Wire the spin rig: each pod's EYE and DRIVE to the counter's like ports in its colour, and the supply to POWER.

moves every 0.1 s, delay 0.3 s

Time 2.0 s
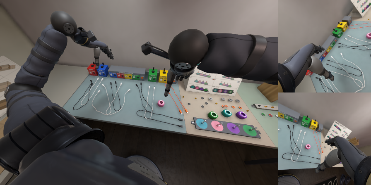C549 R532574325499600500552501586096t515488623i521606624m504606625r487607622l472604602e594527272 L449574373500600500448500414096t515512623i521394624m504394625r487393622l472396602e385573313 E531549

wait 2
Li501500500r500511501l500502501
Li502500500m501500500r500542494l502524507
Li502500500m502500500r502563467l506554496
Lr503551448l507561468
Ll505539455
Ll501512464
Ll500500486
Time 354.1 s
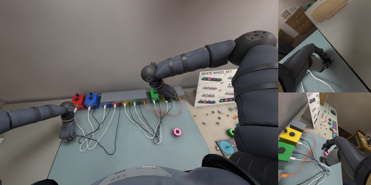C550 R535615337501600505599500489025t515527625i524567625m506567625r490541566l478540559e578535322 L382669299489599501503500600011t515467624i523441626m507441625r490460566l478460559e369570271 E493550

Lt501489497i499505498m499502499r500499498l501500499
Lt501482494i499508497m499504497r500500497l501500497
Lt502482494i498509497m499506497
Lt502483494m500507496r500500497
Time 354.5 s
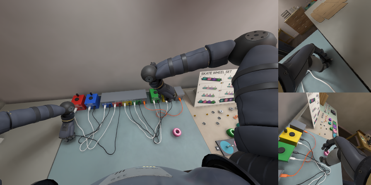C550 R535615337501600505599500489025t515527625i524567625m506567625r490541566l478540559e578535322 L382669299489599501503500600010t515468625i524443626m507444625r490460566l478460559e369570271 E493550

Lm500507497r500500497l500500498
Ll500500498
Lt501489496i499507497m500505498r500500497l500499498
Ll500499498
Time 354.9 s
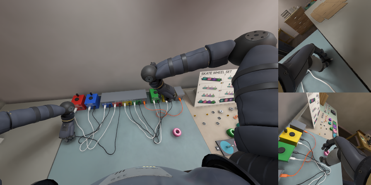C550 R535615337501600505599500489025t515527625i524567625m506567625r490541566l478540559e578535322 L382669299489599501503499600006t515465624i523444626m506443625r491460562l479460556e369570271 E493550

Lr500500497l500499498
L500499500r499499498l500499498
L500495500
L501490500
L503484499t502488497r500499499l500499499
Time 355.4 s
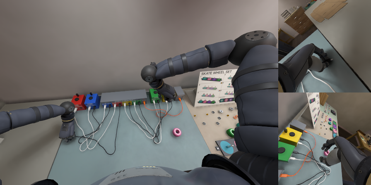C550 R535615337501600505599500489025t515527625i524567625m506567625r490541566l478540559e578535322 L382669299489599501503499600007t515465624i524444625m507443625r491460559l479459553e369570271 E493550

L504481499
L502487499
Lr500499499
L500500500
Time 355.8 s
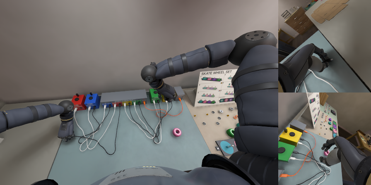C550 R535615337501600505599500489025t515527625i524567625m506567625r490541566l478540559e579535322 L383665299489599501503499600007t515465624i524444625m507443625r490459557l478458552e368568269 E493550

hold
L500499500
L501491500500503500500
L501483502500508501500
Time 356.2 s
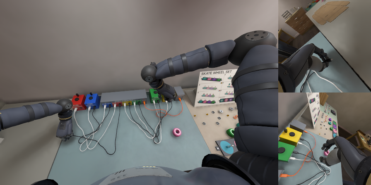C550 R535615337501600505599500489025t515527625i524567625m506567625r490541566l478540559e578535322 L383662299489599501503499600007t515465624i524444625m507443625r490458556l478458551e367566268 E493550

L501481505501515501500
L501484509501521500500e500488503
L501488512500524500500
L501493514500524501500
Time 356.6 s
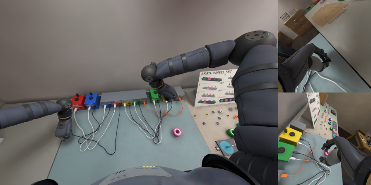C550 R535615337501600505599500489025t515527625i524567625m506567625r490541566l478540559e579535322 L384658299488599502509499600007t515465624i524444625m507443625r490458556l478458551e367565268 E493550

L502497514501524501500
L502498514501524501500
L501499514501524500500
L501501514501524500500
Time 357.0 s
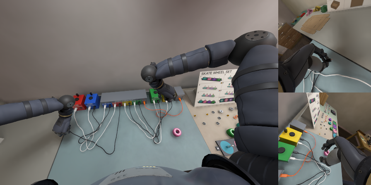C550 R535615337501600505599500489025t515527625i524567625m506567625r490541566l478540559e578535322 L384653304490599506542499591007t515465624i524444625m507443625r490458556l478458551e367561270 E493550

L501502514501524500500
L501503515501524500500
L501506514501521500500
L501508512501518500500e500506499
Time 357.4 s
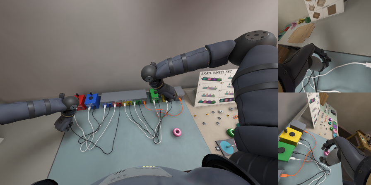C550 R535615337501600505599500489025t515527625i524567625m506567625r490541566l478540559e578535322 L384652310492599511569498573007t515465624i524444625m507443625r490458556l478458551e368560272 E493550

L501508508501513500500e500509498
L500507505500509500500e500505499
L500504503e501500502
L500502501501501500500e500500500
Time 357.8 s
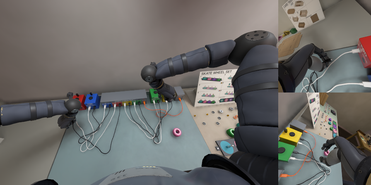C550 R535615337501600505599500489025t515527625i524567625m506567625r490541566l478540559e578535322 L385655317497599514591497542007t515465624i524444625m507443625r490458556l478458551e368561272 E493550

L500500500
hold
hold
hold
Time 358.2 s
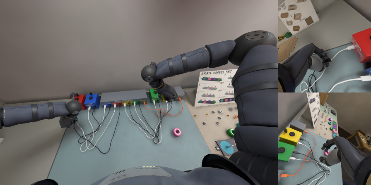C550 R535615337501600505599500489025t515527625i524567625m506567625r490541566l478540559e579535322 L385657319498599514594497535007t515465624i524444625m507443625r490458556l478458551e369562272 E493550

L499502510498500500500
L498504521496500500500
L498506527495500500500
L497507529494500499500
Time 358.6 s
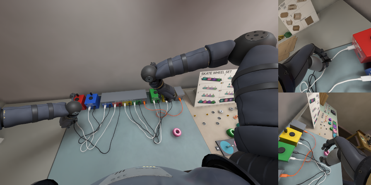C550 R535615337501600505599500489025t515527625i524567625m506567625r490541566l478540559e579535322 L385657318498599515594497535007t515465624i524444625m507443625r490458556l478458551e369563272 E493550

L497507530494499499500
L497506529495499500500t502487496r500499500
L498504523497500500500
L498501517t501488496
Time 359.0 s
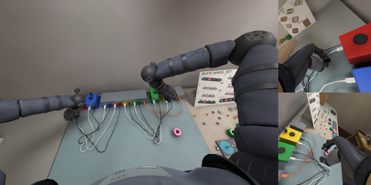C550 R535615337501600505599500489025t515527625i524567625m506567625r490541566l478540559e578535322 L384660330499600506594499535007t515465624i524444625m507443625r490458556l478458551e374565280 E493550

L498500512500500500500
L499500508
L499500505
L500499505
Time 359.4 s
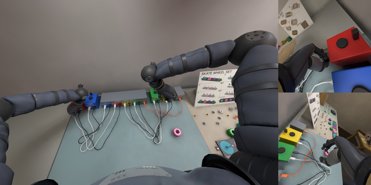C550 R535615337501600505599500489025t515527625i524567625m506567625r490541566l478540559e578535322 L383662340499600502593500536007t515465624i524444625m507443625r490457556l478458551e381567288 E493550

L500499505
L500500505t502487496i498508498m499506498
L500500505t503485495i498509497m499507497
L501500505t503484495m499508497
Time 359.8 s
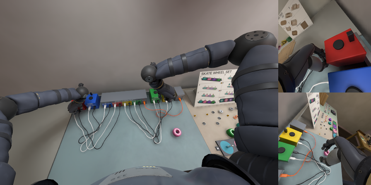C550 R535615337501600505599500489025t515527625i524567625m506567625r490541566l478540559e578535322 L383662342499600502593500536007t514465624i524444625m507443625r490457556l478458551e382568290 E493550

Lt504484494i498510496m500509496
hold
hold
L501500503
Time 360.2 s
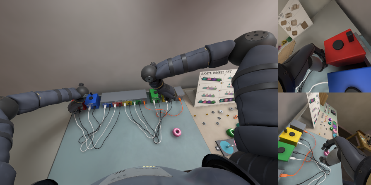C550 R535615337501600505599500489025t515527625i524567625m506567625r490541566l478540559e578535322 L383662343499600501593500536006t513464624i524444626m505442625r490457556l478458551e383568290 E493550

L501500500
L501500499
L501499497
hold
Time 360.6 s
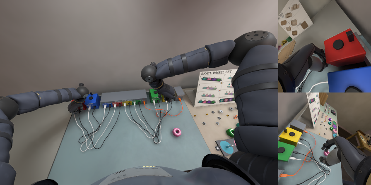C550 R535615337501600505599500489025t515527625i524567625m506567625r490541566l478540559e578535322 L383662342499600502593500536006t514464624i524444626m506442625r490457556l478458551e383568290 E493550

Lt502489497i499507498m500506498
L500499500
L500499501
L500499503t502487496i498508497
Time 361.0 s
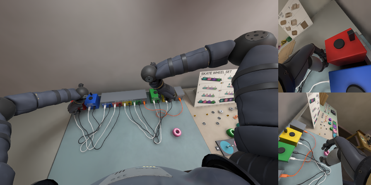C550 R535615337501600505599500489025t515527625i524567625m506567625r490541566l478540559e578535322 L383662341499600502593500536006t514464624i524444626m506443625r490457556l478458551e382568289 E493550

L500500504
L500500505
L500500505t503485495i498508497m499507496
L500500505t503484495i498509497m499508496
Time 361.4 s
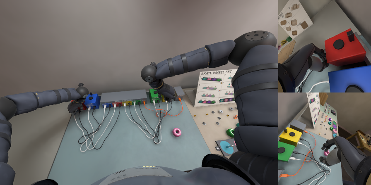C550 R535615337501600505599500489025t515527625i524567625m506567625r490541566l478540559e578535322 L383661342499600502593500536007t514465624i524444626m507443626r490457556l478458551e382568289 E493550

Lt504482494m499509496
Li498510496
L501500504
L501500505
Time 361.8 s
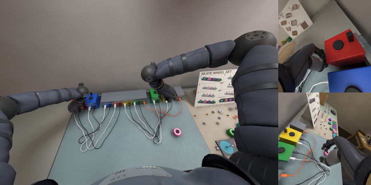C550 R535615337501600505599500489025t515527625i524567625m506567625r490541566l478540559e578535322 L383661343499600502593500536006t513465624i524445626m506443625r490457556l478458551e383568290 E493550

L502500507500498500500
L502501509500495500500
L503501509
hold
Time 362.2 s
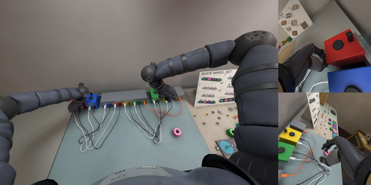C550 R535615337501600505599500489025t515527625i524567625m506567625r490541566l478540559e578535322 L383661343499600501593501536006t512464624i524445626m506442626r490457556l478458551e383568291 E493550

R500501502 L502501508502500499500
hold
hold
L502501510501500500500
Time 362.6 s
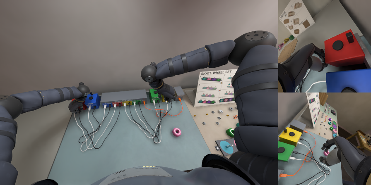C550 R535615337501600505599500489025t515527625i524567625m506567625r490541566l478540559e578535323 L383662344498600500591501540006t512463624i524444626m506441626r490457556l478458551e385569292 E493550

L502501513501498500500
L503501515502497500500
L504501516502497499500
L504501518502497499500
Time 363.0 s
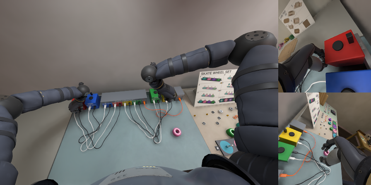C550 R535615337501600505599500489025t515527625i524567625m506567625r490541566l478540559e578535323 L383662344499600500591501542006t511463623i524444626m506440626r490457556l478458551e385569293 E493550

L505501517502497500500
L505501514502497500500
L505502515502497499500
L504502516501500499500
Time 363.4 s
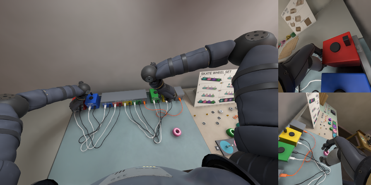C550 R535615337501600505599500489025t515527625i524567625m506567625r490541566l478540559e579535323 L383662346498600500588501547005t510460623i524443626m506438627r490457556l478458551e388571295 E493550

L503502517501504499500
L504500517502501499500
L505499517502496499500
hold
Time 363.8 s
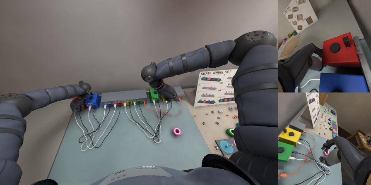C550 R535615337501600506599500489025t515527625i524567625m506567625r490541566l478540559e579535324 L384662347498600500586502551005t509459622i524442626m506437627r490457556l478458551e389572297 E493550

L504499518502501498500
hold
L504500517502502499500
hold
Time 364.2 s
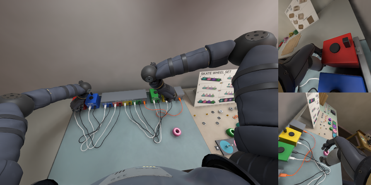C550 R535615337501600506599500489025t515527625i524567625m506567625r490541566l478540559e579535323 L384662348497600500585502553005t508458622i524441626m505435628r490457556l478458551e390572297 E493550

hold
hold
L505500517
L505501517
L506501517
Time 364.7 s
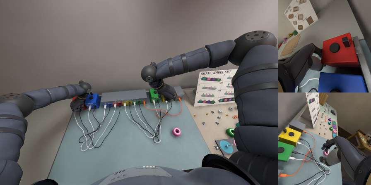C550 R535615337501600506599500489025t515527625i524567625m506567625r490541566l478540559e579535324 L384662348497600500585502552005t508458622i525441627m505435628r490457556l478458551e390572297 E493550

L506500517
L505500516
L503500512502505498500
L501500506502508498500
R500502504 L499500501501512499500
L497500498501513499500
L498500498501509499500
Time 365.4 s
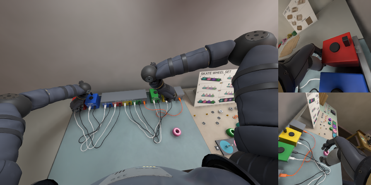C550 R535615337501600505599500489025t515527625i524567625m506567625r490541566l478540559e578535323 L384662347498600501587501549005t509458622i525441627m505436628r490457556l478458551e389571296 E493550

L499500498
R499500501 L499500498
Lt504488496i497511496m500510495
Lt503490497i498509497m500509496
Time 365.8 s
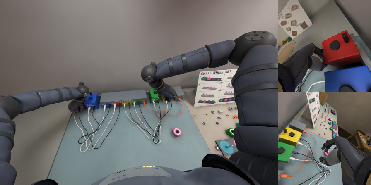C550 R535615337501600505599500489025t515527625i524567625m506567625r490541566l478540559e578535322 L383662344499600502593500536006t513462623i525442626m506440627r490457556l478458551e384569291 E493550

R500500499
hold
L499500501t502494498i498504498m500504497r500501502l501501501
R501500499 L500500503t502503499i500496499m500497498r500502506l501502505
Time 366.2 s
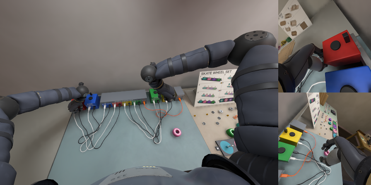C550 R535615337501600505599500489025t515527625i524567625m506567625r490541566l478540559e578535322 L383662344499600502593500536006t513463624i525443626m506441626r490457556l478458551e383568290 E493550

L500500503t502508500i499490500m500492499r500502505
L500498501t502509501i500490500m500492500r500501507
L500490497t501508501i499493500m500494500l500500502
L501482491t500503501m500498500r500501503e491485494
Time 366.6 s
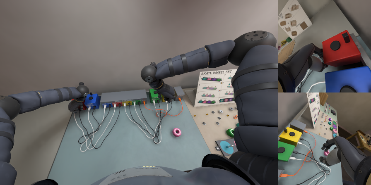C550 R535615337501600505599500489025t515527625i524567625m506567625r490541566l478540559e578535322 L383662344499600501593500536010t513465623i524442625m507440625r490459560l479459554e384569291 E493550

L503476481t500501500r500500502l500500502
L504474472
L503479469
L503485471l500501501
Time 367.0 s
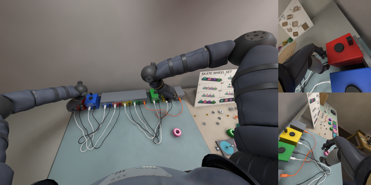C550 R535615337501600505599500489025t515527625i524567625m506567625r490541566l478540559e579535321 L383656342499600502594500535026t515474625i524433625m507433625r490460565l479460557e382566289 E493550

L503491478
L502494486
L501497492l500500501
hold
